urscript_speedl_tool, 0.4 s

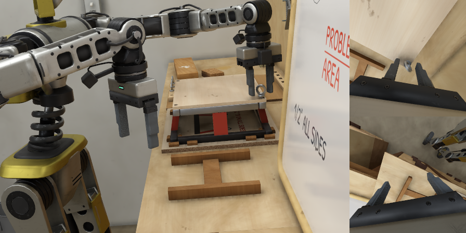R -107 329 1000, 0 100 0, -60 0 80, 99. L 202 351 1371, 0 100 0, 96 0 30, 43. Base. Camera 492, -3 28 96, 100 10 0

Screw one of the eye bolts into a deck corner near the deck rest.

speedl(in_tool([0.000, 0.000, 0.000, 0.00, 0.00, 0.00]), a=5) # right
rq_move(26) # right
speedl(in_tool([-0.001, 0.000, -0.001, 0.00, 0.00, -2.26]), a=5) # left
rq_move(155) # left
set_base([0.000, 0.000, 0.000])
